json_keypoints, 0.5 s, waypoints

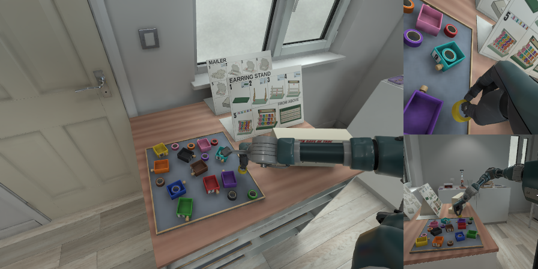R 469 -350 875, 0 0 -100, 92 -39 0, 0, tips 15 39 124, 16 54 125, 6 44 66, -10 41 58, -21 39 53. Base. Head -23 42. Camera 129 -38 1431, 68 -28 -67, -39 -92 0
{"arm": {"points": [469.8, -349.4, 994.8, 460.2, -345.8, 874.9, 478.6, -353.6, 874.8], "thumb": [15.0, 39.0, 124.0], "index": [16.5, 54.0, 125.3], "middle": [6.4, 44.1, 66.2], "ring": [-9.5, 40.7, 58.2], "little": [-21.0, 39.1, 53.0]}, "base": [0.0, 0.0, 0.000], "head": [-0.395, 0.738]}

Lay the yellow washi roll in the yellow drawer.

{"arm": {"points": [575.1, -208.8, 1012.2, 579.0, -210.5, 891.9, 596.8, -219.2, 894.2], "thumb": [15.9, 49.5, 120.3], "index": [17.7, 43.2, 121.3], "middle": [6.4, 45.2, 62.8], "ring": [-10.5, 42.3, 56.2], "little": [-21.5, 41.3, 50.6]}}
